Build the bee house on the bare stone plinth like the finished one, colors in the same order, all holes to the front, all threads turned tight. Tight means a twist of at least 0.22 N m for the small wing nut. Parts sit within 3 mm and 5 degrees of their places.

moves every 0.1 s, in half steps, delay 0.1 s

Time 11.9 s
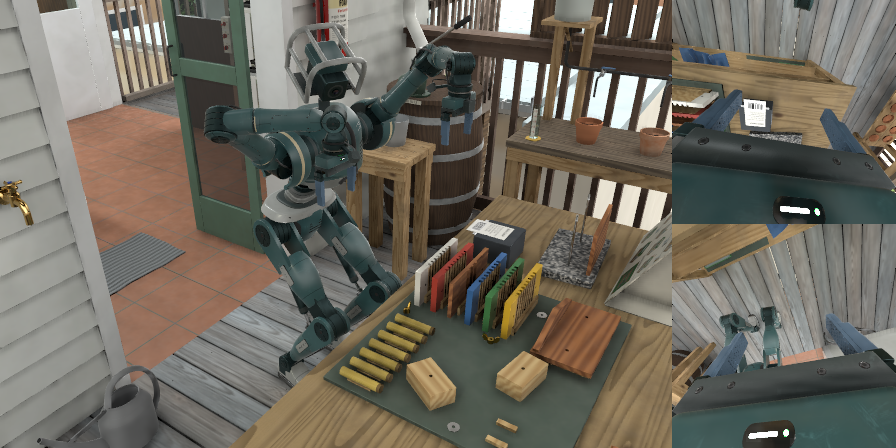C529 R497681616500600499433500426110e421631627 L584661670499600500567500575110e574621743

hold
B503500496
B511500484
B523501468
B533501454
B541500443
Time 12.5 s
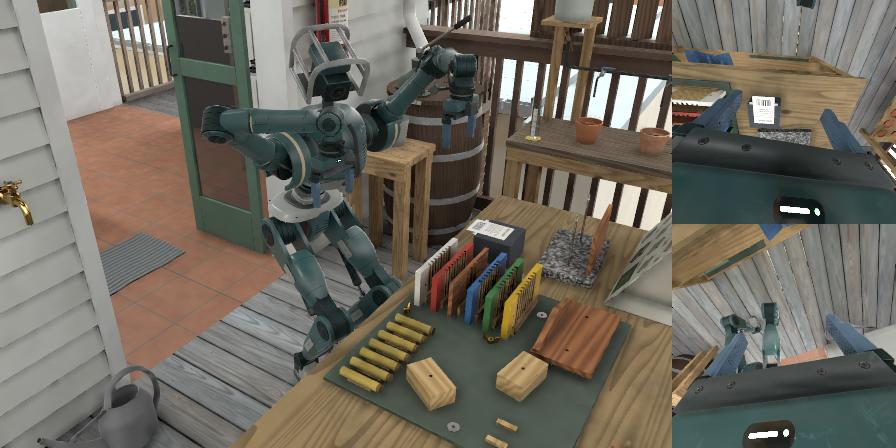C529 R494681611500600499428500430110e420631627 L585661659500600500571500570110e578621735

B548500434
B551500430
B551500429
B548499432
B542500440
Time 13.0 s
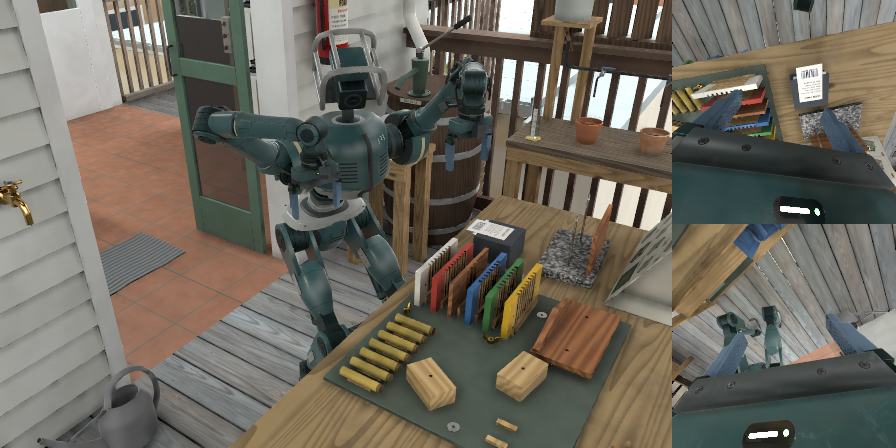C529 R482681593500600499413500451110e414631627 L582661616499600500587500550110e594621693

B536500450
B526500463
B515500479
hold
hold
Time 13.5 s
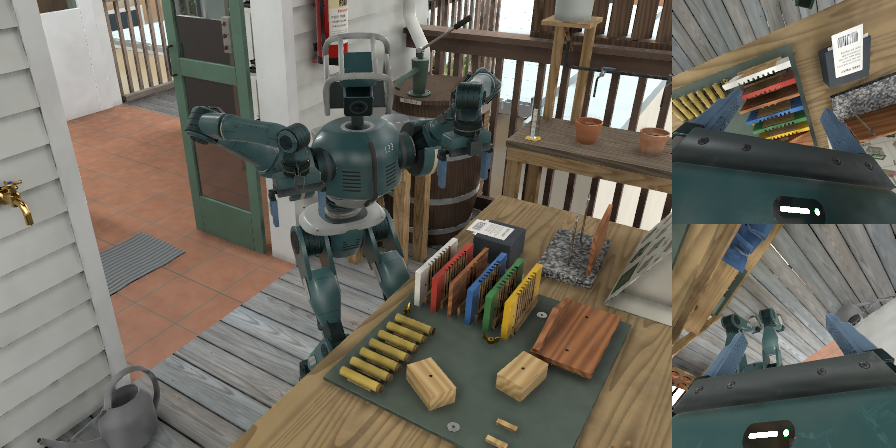C529 R473681583500600500407500464110e410631627 L575661592500600501593500537110e598621663

hold
hold
hold
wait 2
L499502497
L498508495499496502500
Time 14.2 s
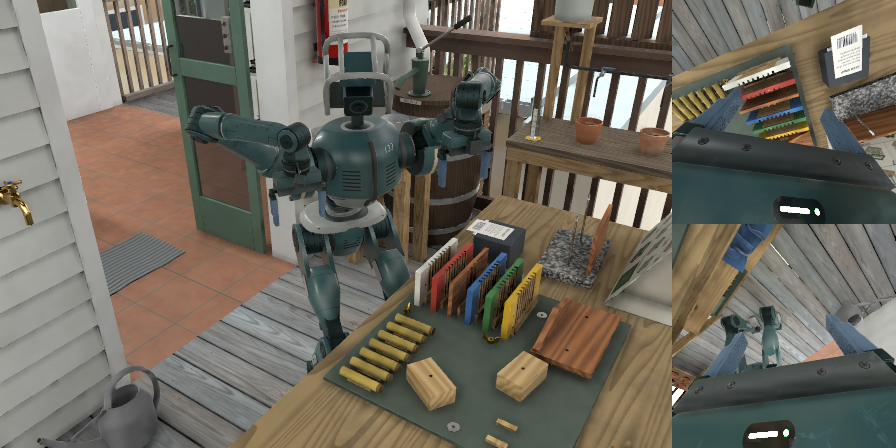C529 R473681584500600499407500463110e410631627 L575661593500600500593500538110e598621664

L496516490498490504500e512512492
L496524483497482507500e521522485
L493534475496476509500e527530483
L488542471495472513500e531538478
L486546466494466515500e535546478
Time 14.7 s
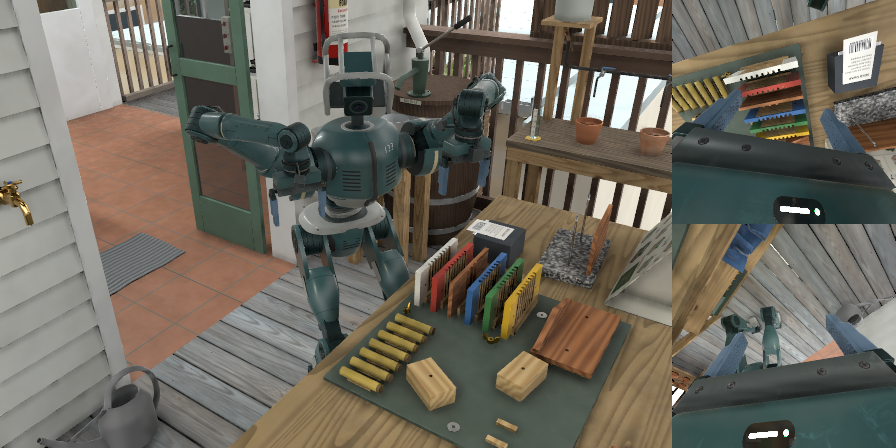C529 R473681584500600499407500463110e410631627 L574667590495600498587505549110e602625661

L487548464494458519500e538552477
L487550460493452523500e542560478
L487550460493448527500e546568483
L489546459495444533500e546574484
L494542458496440535500e544576488
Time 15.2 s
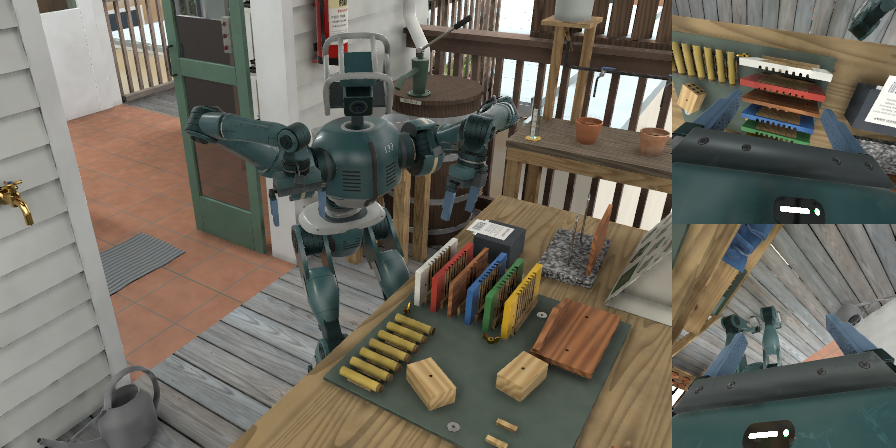C529 R473681584500600499407500463110e410631627 L570680580479597487559523578110e612640654

L498538458497436538500e544580494
L504534458500434541500e539580499
L513530460501432544500e537582505
L520524463503434545500e535582510
L527518466503438545500e531574515
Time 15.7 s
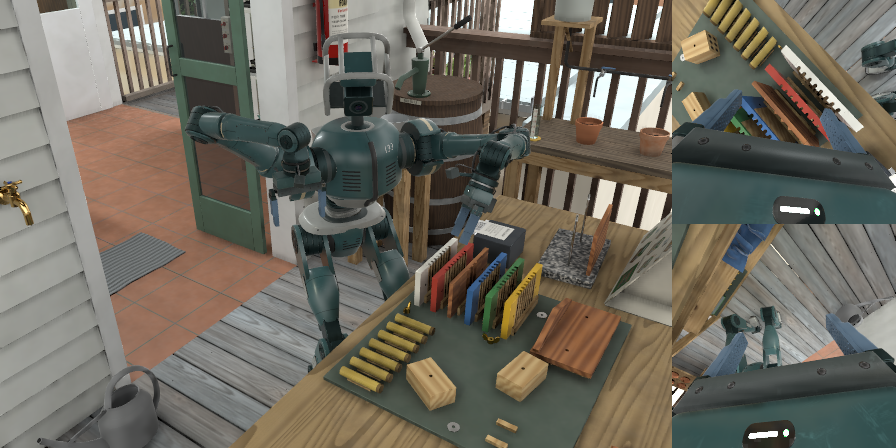C529 R473681584500600499407500463110e410631627 L571690569459585467494533594110e623661653

L535516469504440543500e525568517
L539512473505444541500e521562517
Re500498500 L540510478503450538500e519554521
Re500496500 L539508484503458534500e515546521
L535508489503464529500e512540518
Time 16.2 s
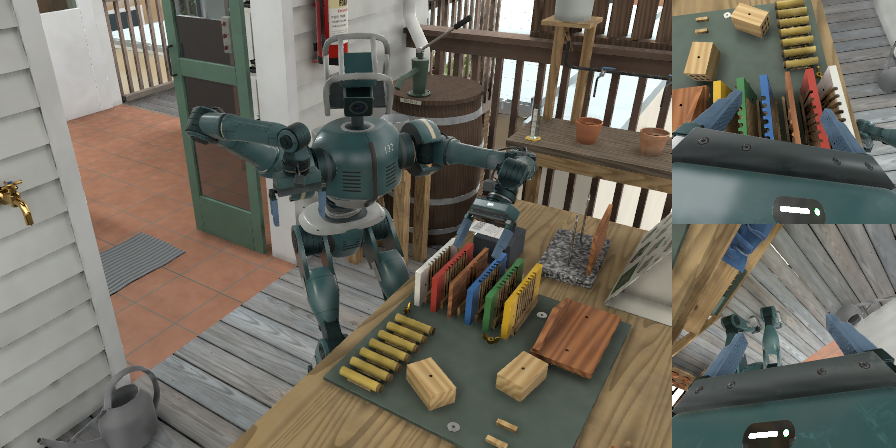C529 R473681584500600499407500463110e410631627 L580694561453569446437516576110e630679658

L530506491503472523500e508532516
L524504495502480516500e506520511
L514502497501488509500
hold
hold
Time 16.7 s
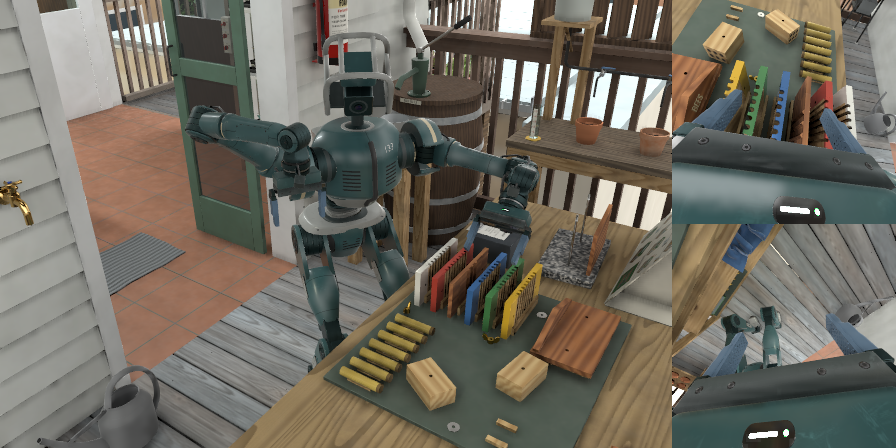C529 R473681584500600500407500463110e410631627 L587696559454562436419500558110e632686662

hold
L500500500500500500460
L500500500500500500460
L500500500500500500460
L500500500500500500460
L500500500500500500460
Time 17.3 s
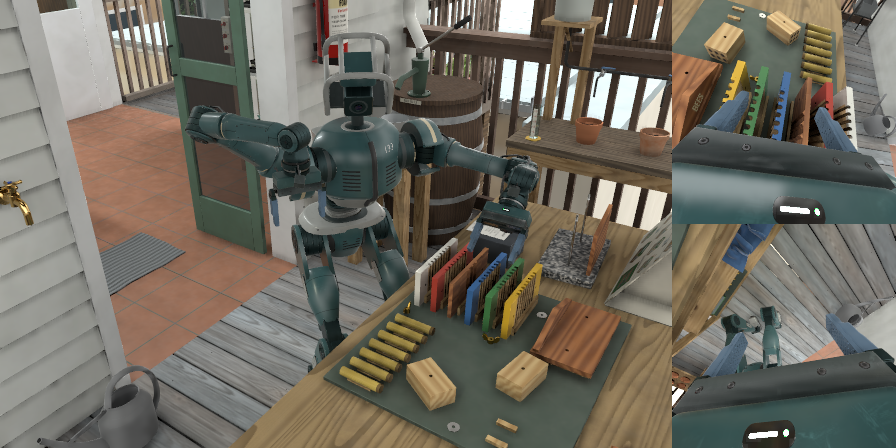C529 R473681584500600499407500463110e410631627 L587695558454562436419500558089e632686662

L500500500500500500460
L500500500500500500461
hold
hold
hold
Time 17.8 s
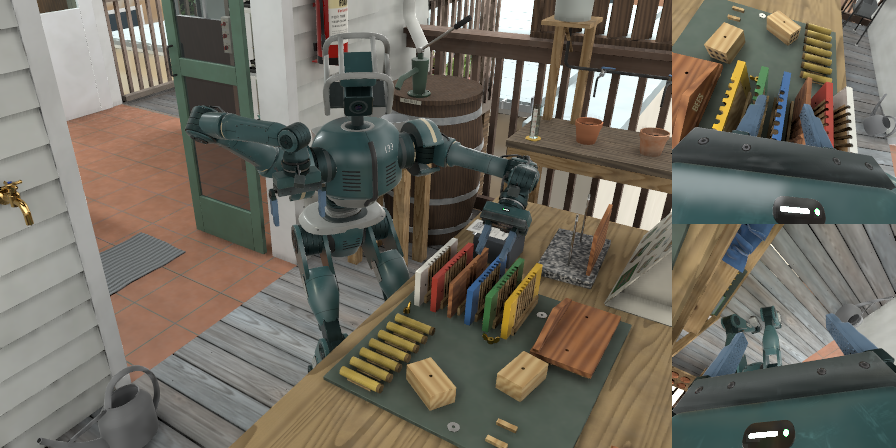C529 R473681584500600499407500463110e410631627 L587695558454562436419500558044e632686662

hold
hold
L500508500
L500528500
L499546502502502501500
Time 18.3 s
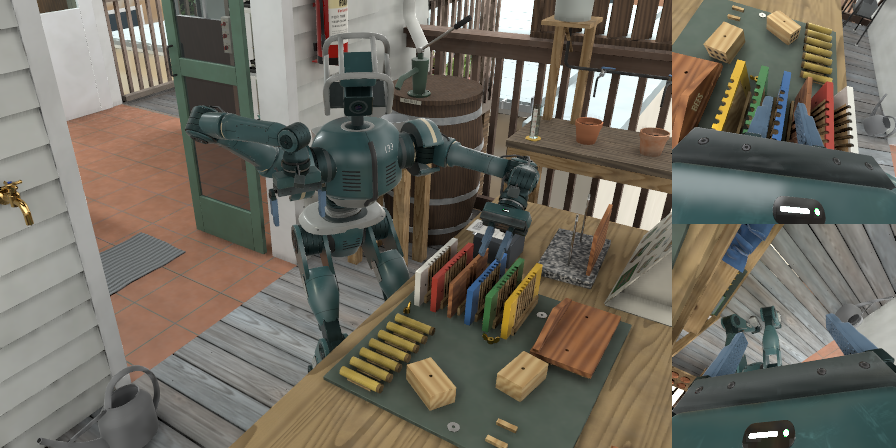C529 R473681584500600499407500463110e410631627 L587697558454562436419500558032e632686662

L499548502
L500544500
L500540500
L498534499
hold
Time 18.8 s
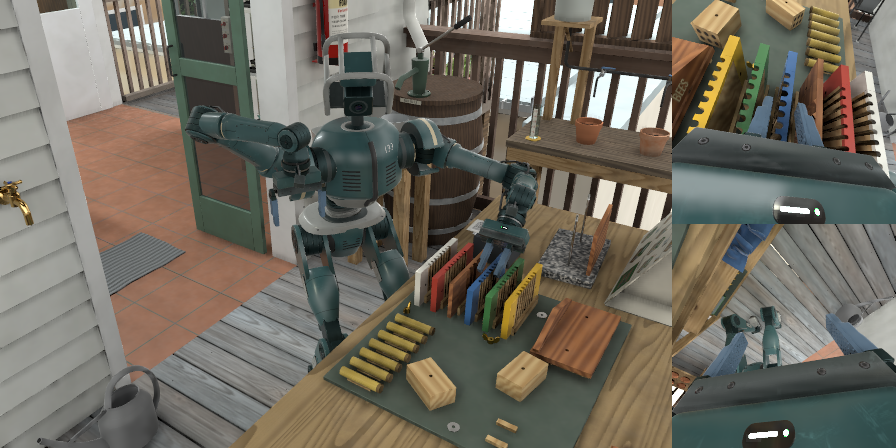C529 R473681584500600499407500463110e410631627 L587709559454562437419499559032e632692664

hold
L500500500500500500468
hold
hold
hold
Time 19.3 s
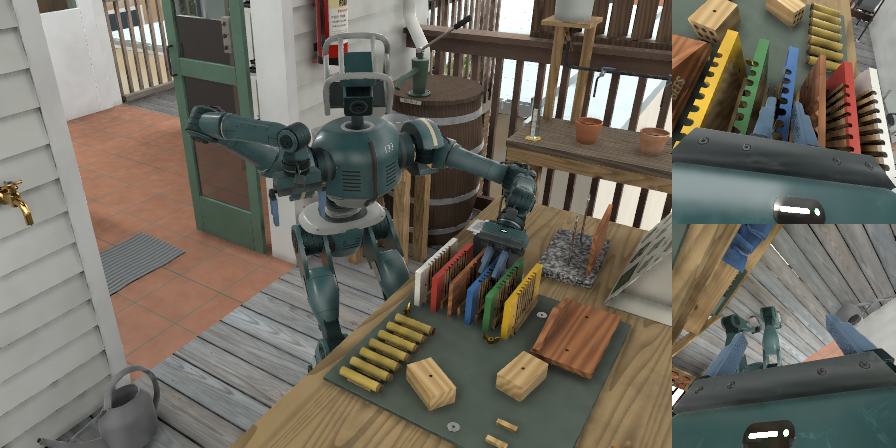C529 R473681584500600499407500463110e410631627 L587710559453562437419499559019e632693664

hold
hold
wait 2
L500476500
L500448500
L499420502
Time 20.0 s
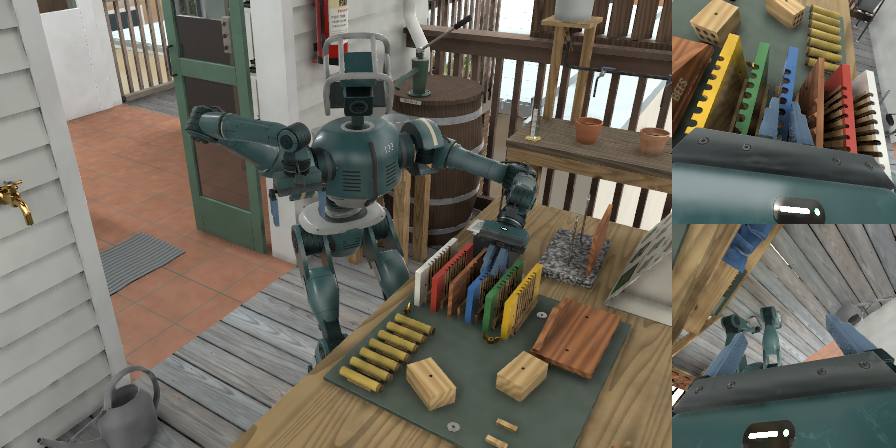C529 R473681584500600499407500463110e410631627 L587707558454562437419499559015e632692664

L499404502
L507396505499500497500
L514402514496500494500
L535418536488498486500
L556444558483498478500
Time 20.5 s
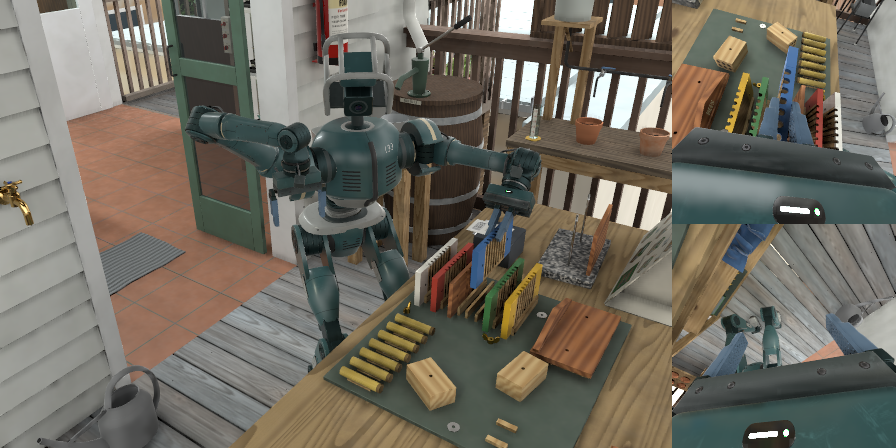C529 R473681584500600499407500463110e410631627 L589682561456562435419503559015e632681661

L567466567481500473500
L569478568480500470500
L567484567479498467500
L567486567479498467500
L563486561480500470500
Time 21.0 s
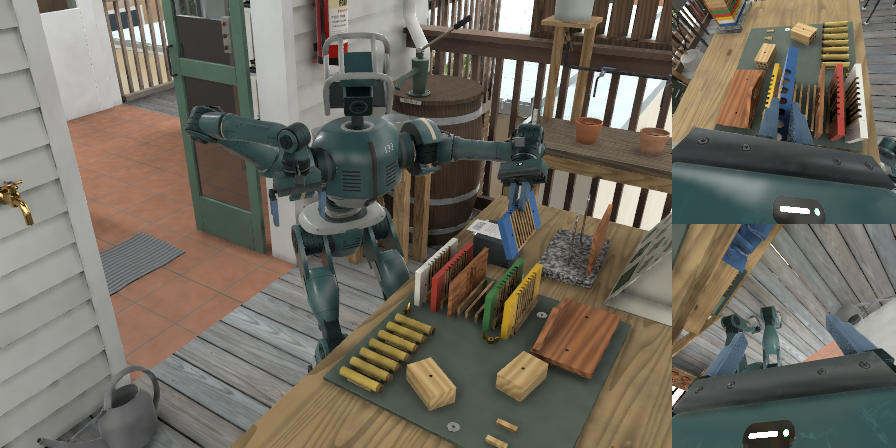C529 R473681584500600500407500463110e410631627 L608674579474558423424536554015e641679681

L562490559480500470500
L561492556480498470500
L557494554480498470500
L556496552479498467500
L555498549480498470500
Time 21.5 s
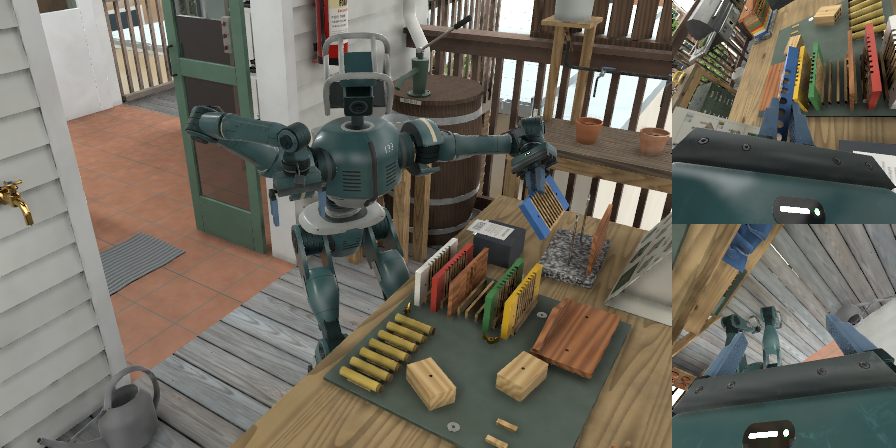C529 R473681584500600500407500463110e410631627 L624671594490548413438566543015e645680705

L554502547480498470500
L551504545481500468500
L548506542481500468500
L548508540478498469500
L545512536478498469500
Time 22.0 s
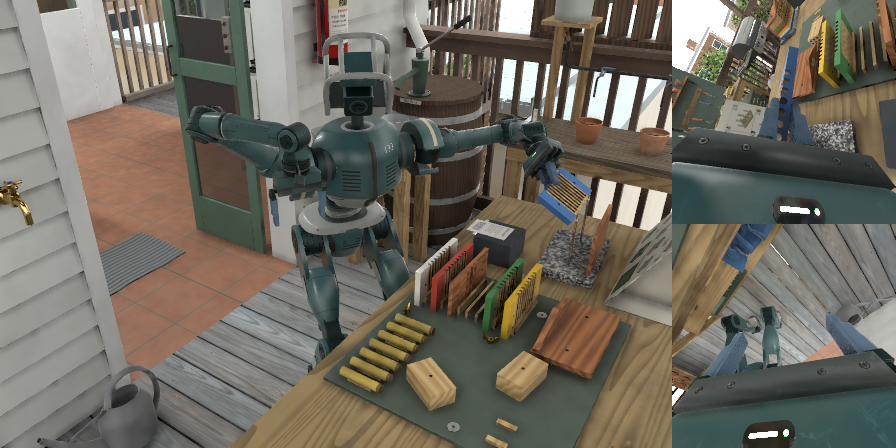C529 R473681584500600499407500463110e410631627 L638672606503531405460588528015e641678728

L543514533480498470500
L541516530480498470500e476490546
L538518529480500470500e479494535
L533518525481500473500e482490527
L533518520482496475500e487482516
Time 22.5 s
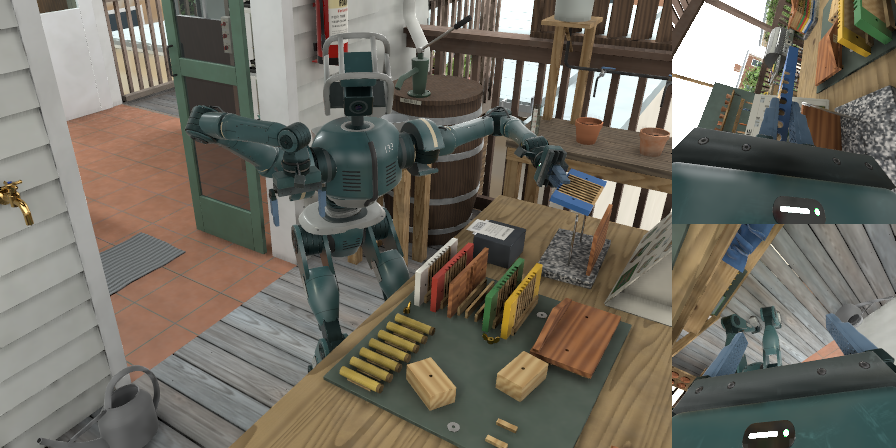C529 R473681584500600499407500463110e410631627 L649677615509511401487599509015e634674743

L524524515487498479500
L513536510491500485500
L507530505
hold
L500500500
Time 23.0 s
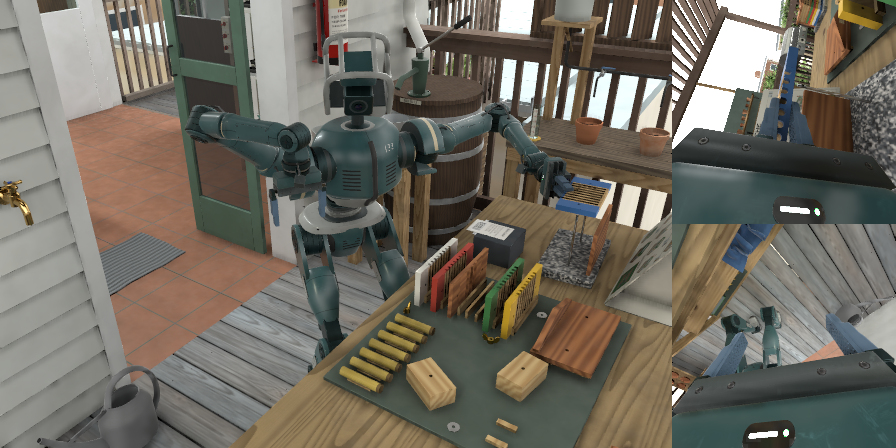C529 R473681584500600499407500463110e410631627 L654684618511500401500600500015e632671745

hold
L500500500498500499500
L500502500
L502506501
L502510501501500498500
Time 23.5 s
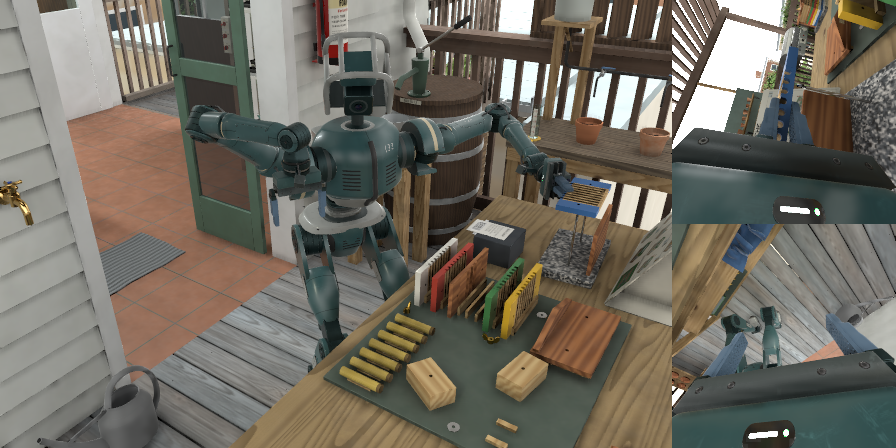C529 R473681584500600499407500463110e410631627 L654684618511500401500600500015e632671745

L503512499
L503512499
L502510501
L500510500
L500510500
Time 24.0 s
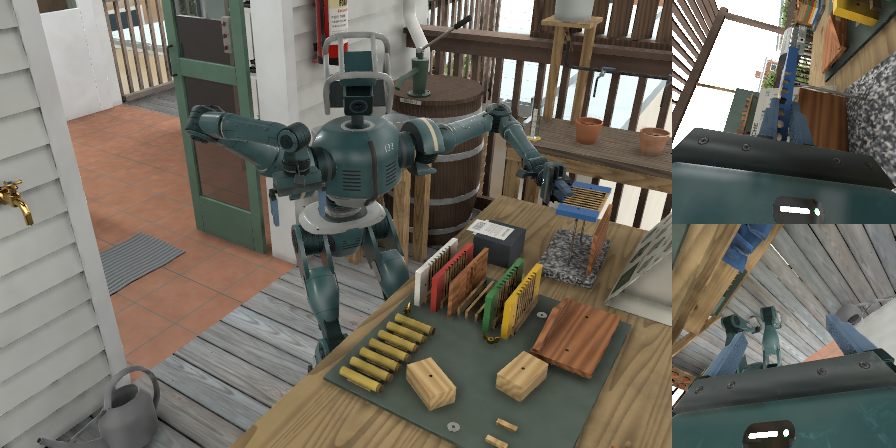C529 R473681584500600499407500463110e410631627 L654687618511500401500600500015e633671744

L500510500
L500508500
L500508500
L500510500
L500510500
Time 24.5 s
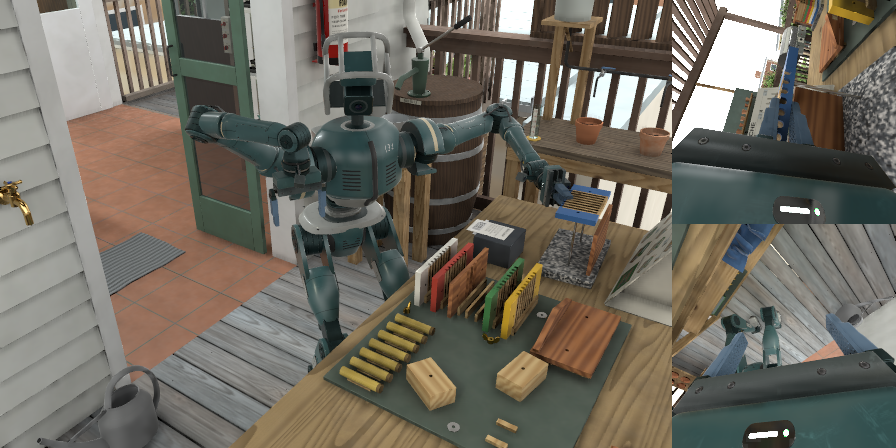C529 R473681584500600499407500463110e410631627 L654690618511500401501600500015e633671744

L498510499
L498510499
hold
L499502497
L501500498
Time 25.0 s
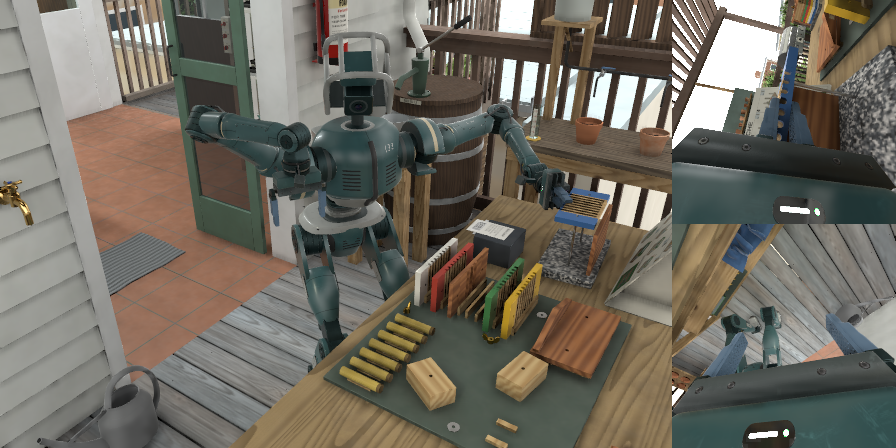C529 R473681584500600499407500463110e410631627 L654692618511500401500600500015e633672743

L503500499
L503498503
L500498504
L497500501
L496502500
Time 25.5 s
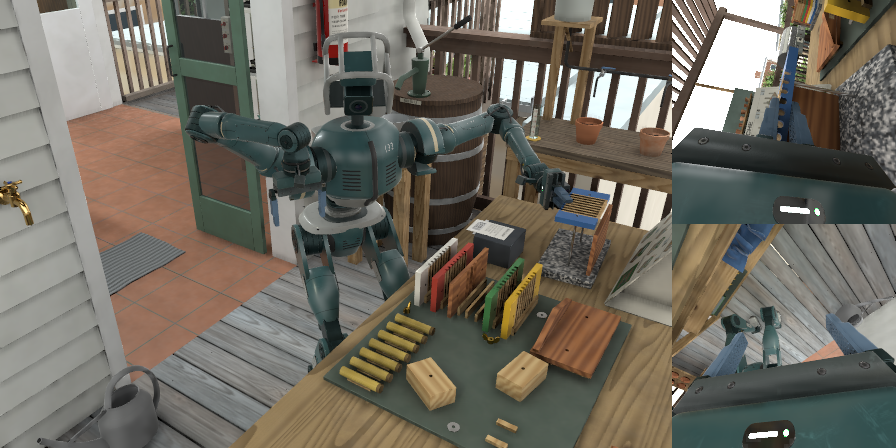C529 R473681584500600499407500463110e410631627 L654693618511500401501600500015e633672743

L498504499
L501506498
hold
hold
hold
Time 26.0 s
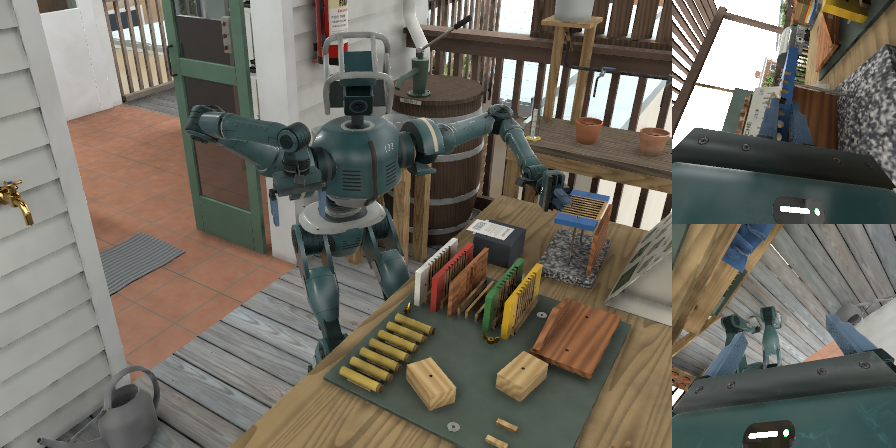C529 R473681584500600499407500463110e410631627 L654694618511500401500600500015e634672743

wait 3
L499498502
hold
hold
L500504500
L500524500
L500546500
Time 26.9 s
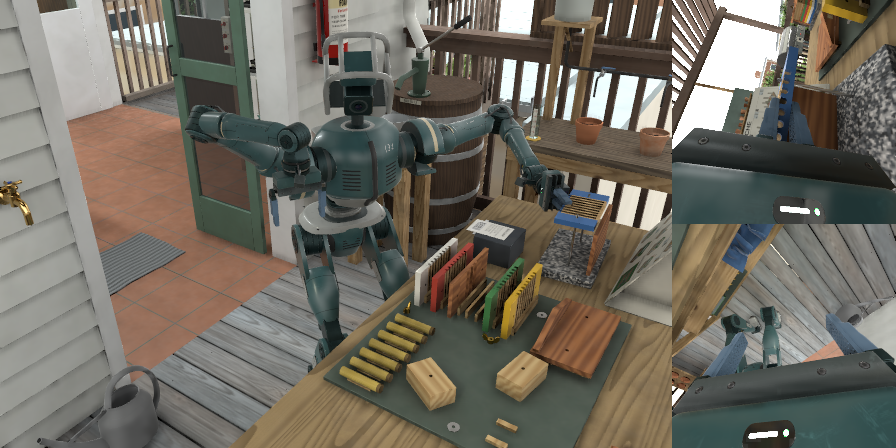C529 R473681584500600499407500463110e410631627 L654694618511500401501600500015e633672743

L501558498
L501562498
L501558498
L500548500502500501540
L500528500502500501540
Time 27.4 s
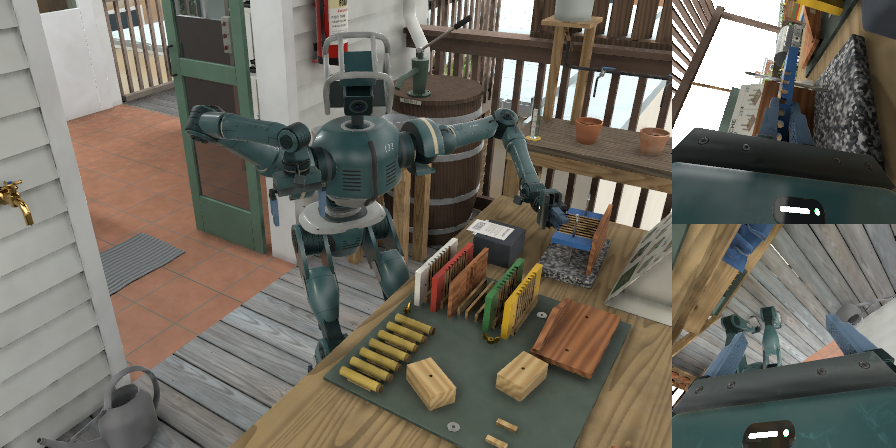C529 R473681584500600499407500463110e410631627 L654710618511500401501600500015e636674738

L500510500500500500540
L500500500500500500540
L500500500500500500540
L500500500500500500540
L500500500500500500540
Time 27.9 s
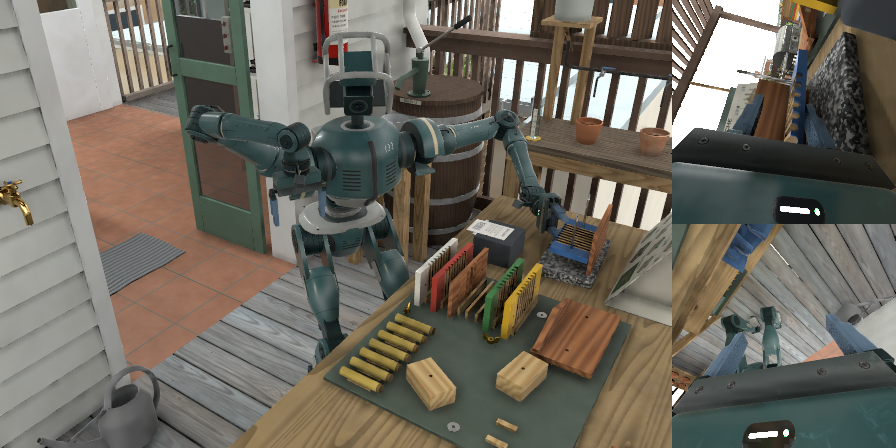C529 R473681584500600499407500463110e410631627 L654712618511500401500600501060e637675737

L500500500500500500534
hold
hold
hold
hold
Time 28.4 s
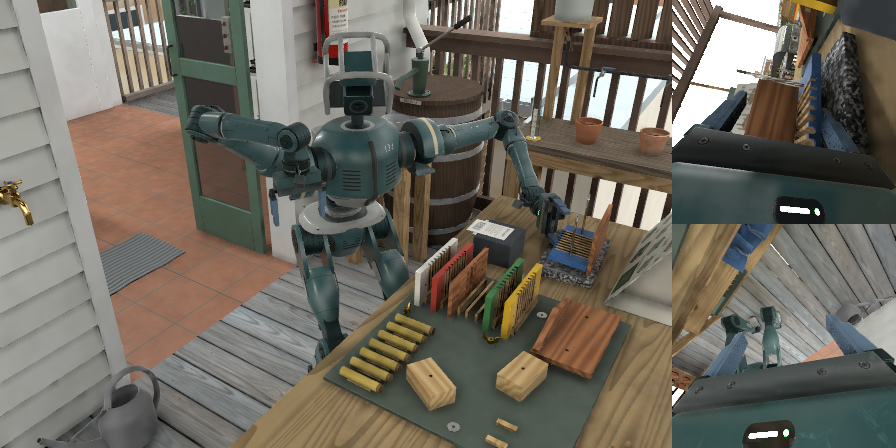C529 R473681584500600499407500463110e410631627 L654712618511501401500600501098e637675737

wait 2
L486498514
L474496526
L471496538e482484534
L479488541
L488462534
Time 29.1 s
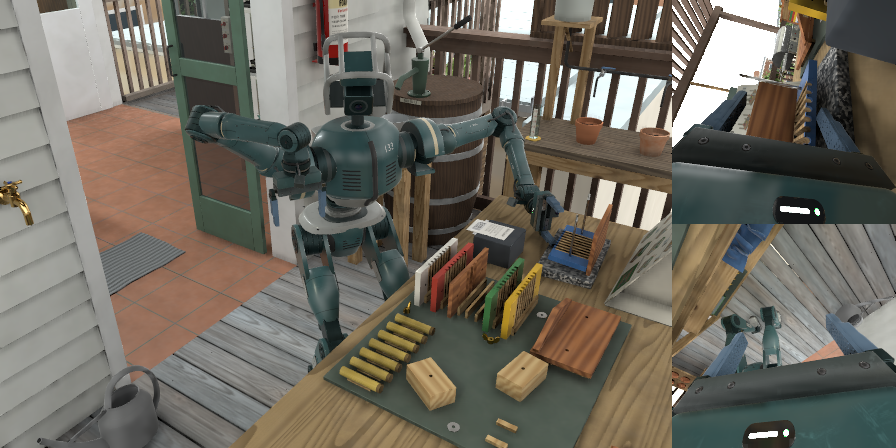C529 R473681584500600499407500463110e410631627 L650712622511501401500600501098e635673741

L496438520
L498430510
L500442506
L499466502
L500488500
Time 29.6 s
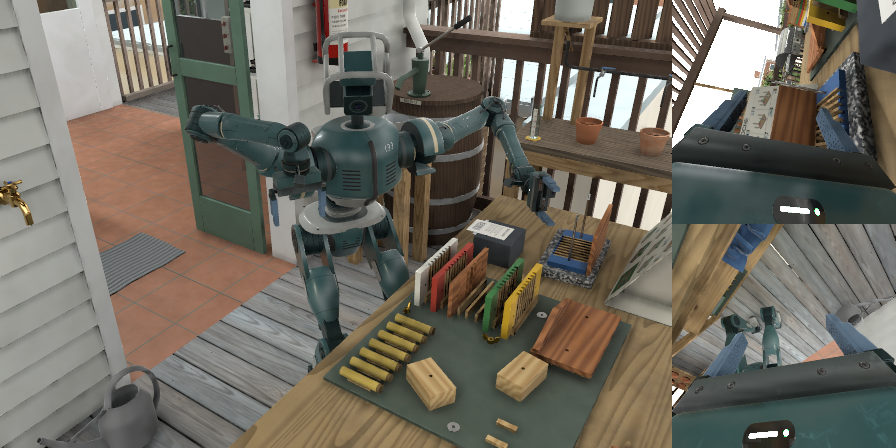C529 R473681584500600499407500463110e410631627 L649698628511501401500600501098e628667750

hold
hold
R500498500 L500498500
R500490500e500492500 L500490500e500490500
R500476500e500480500 L500478500e500478500
R500464500e500466500 L500466500e500466500
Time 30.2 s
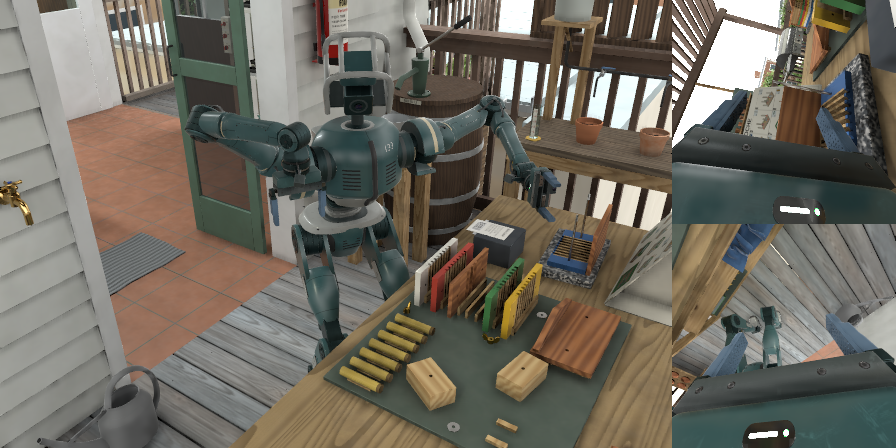C529 R473680584500600500407500463110e410630627 L649695628511501401500600501098e628666750

R500456500e500458500 L500456500e499458502
R500448500e502454501 L500446500e497454503
R500450500e502454501 L500448500e497454503
R500452500e502456501 L500454500e499456502
R500456500e500458500 L500458500e500456500
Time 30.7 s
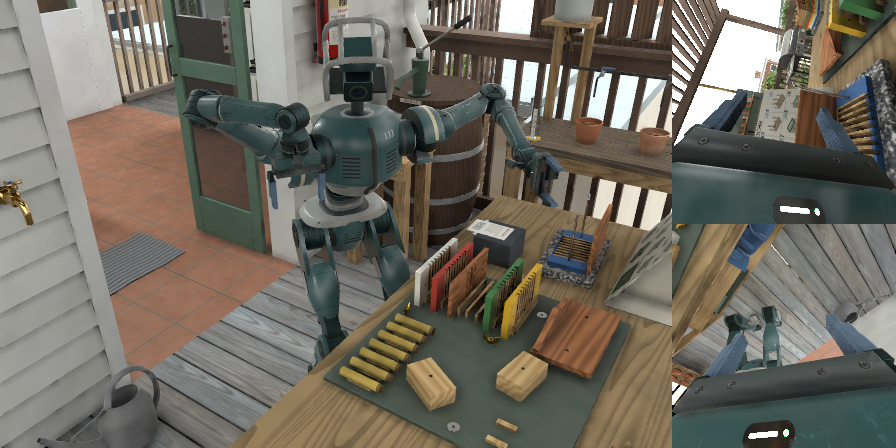C529 R473668584500600500407500463110e410619627 L649683628511500401500600500098e627655751

R500460500e500458500 L500462500e500458500
R500462500e500458500 L500460500e500458500
R500460500e500458500 L500458500e500458500
R500458500e500458500 L500458500e500458500
R500458500e500458500 L500460500e500460500
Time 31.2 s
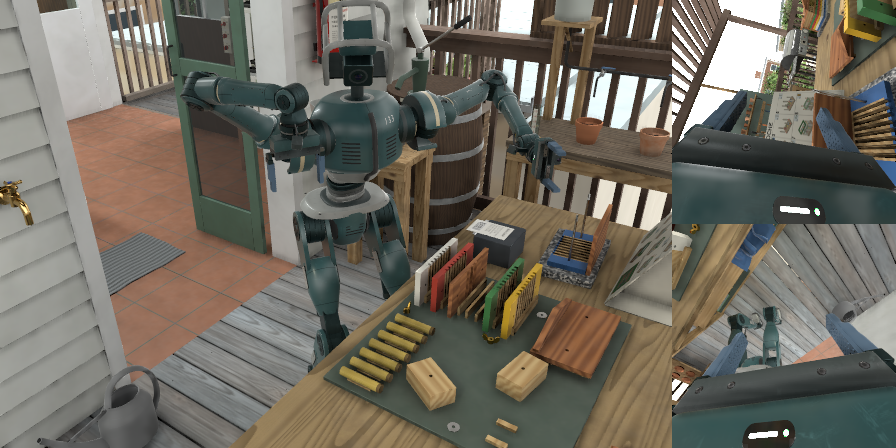C529 R473656584500600499407500463110e411608627 L649671628511500401500600500098e627643751

R500460500e500458500 L500460500e500458500
R500458500e500458500 L500458500e500456500
R500458500e500460500 L500458500e500458500
R500460500e500460500 L500460500e500460500
R500462500e500460500 L500462500e500460500
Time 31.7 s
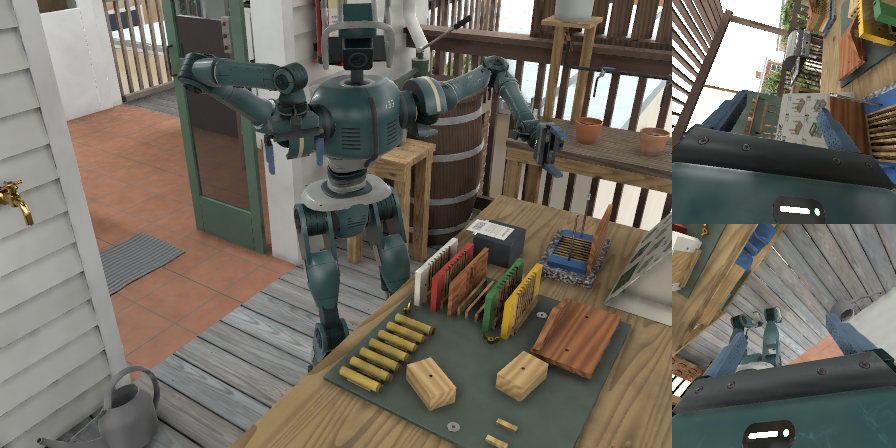C529 R473645584500600499407500463110e411596628 L649660628511500401500600500098e627632751

R500464500e500460500 L500464500e500462500
R500470500e499464497 L500470500e503464499
R500480500e497472497 L500480500e503472497
hold
L500498500
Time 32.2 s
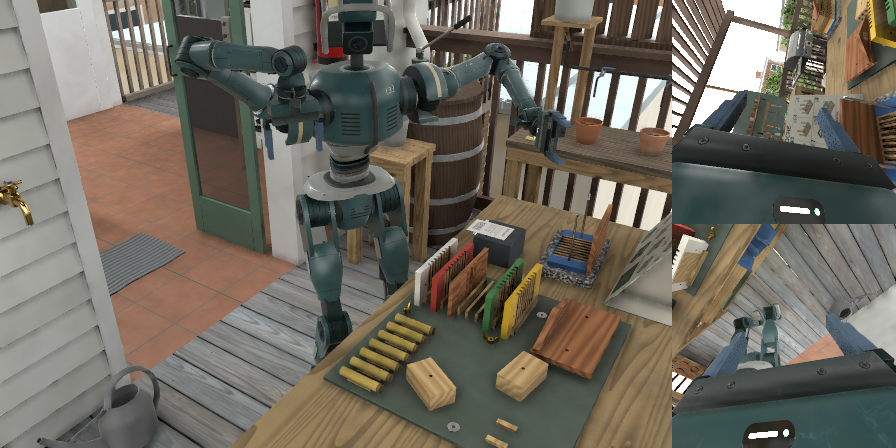C529 R473636584500600499407500463110e410587627 L649652628511501401500600501098e628622750

hold
hold
R500498500
hold
L497502497501502503500
L492508488502504505500
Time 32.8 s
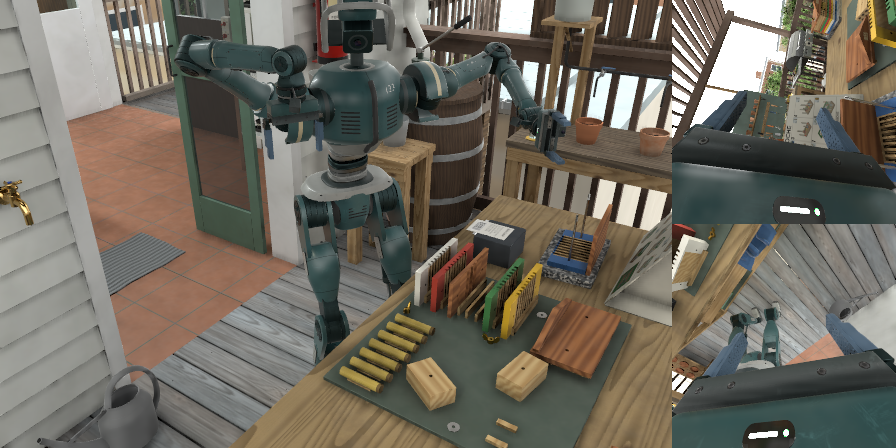C529 R473636584500600499407500463110e410586627 L649651628511501401500600501098e628622750

L484516476505508509500
L473526465510510513500
L464534457513512516500
L454542448516514520500
L446546443519516523500
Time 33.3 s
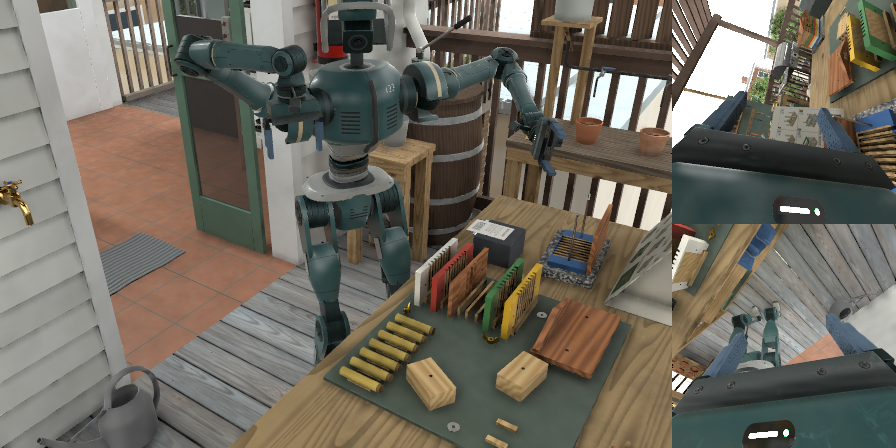C529 R473636584500600499407500463110e410586627 L642658619502509400489599509098e632625745

L435552438521518526500
L428556435523516527500
L419560436527516529500
L412558437528514531500
L410554441528510531500
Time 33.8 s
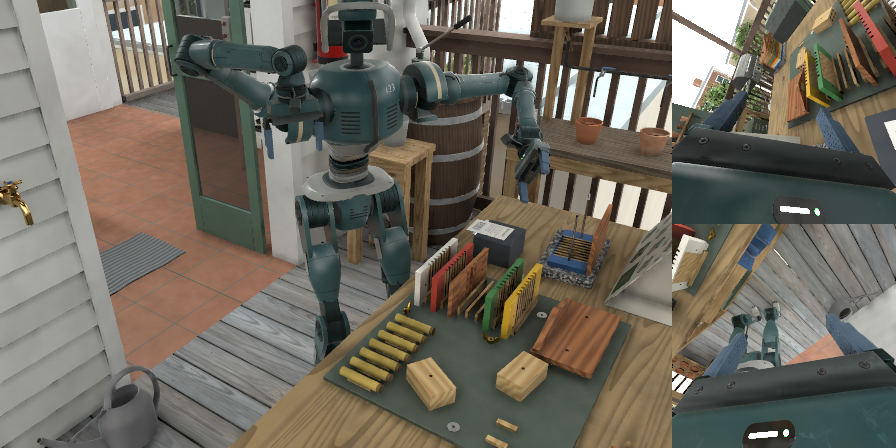C529 R473636584500600499407500463110e410586627 L622673603482528406468589533098e641636728

L405554443530508532500e509574417
L407548448530504532500
L405546454530502532500
L407538459528498531500e482574423
L409534464530496532500e473578426
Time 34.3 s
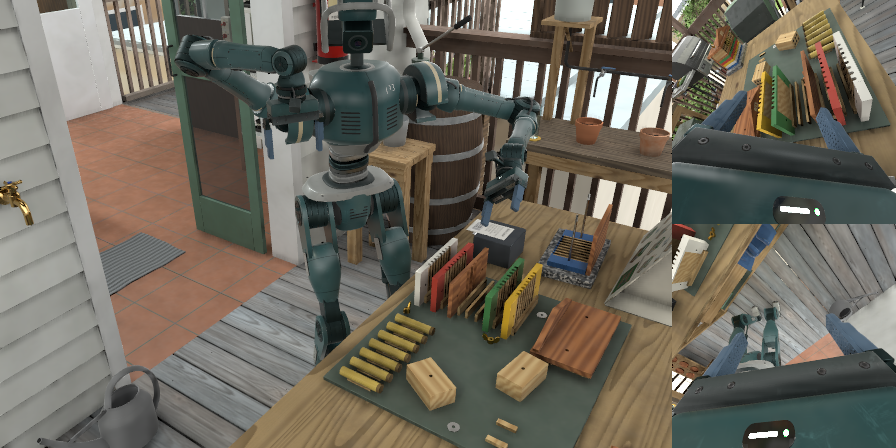C529 R473636584500600499407500463110e410587627 L597687588466545417447563556098e642654706

L414530468531494530500e464576431
L419522475527492529500e459568437
L426520480528488527500e454564444
L431516484528488527500e452560449
L440512488525488523500e453550457
